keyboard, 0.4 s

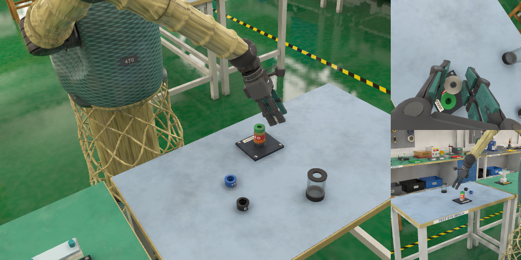R 186 724 1045, 43 89 -12, -26 0 -96, 34. Base. Camera 852, -6 59 81, 100 9 0

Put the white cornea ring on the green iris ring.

> a26 f4 w5 x9
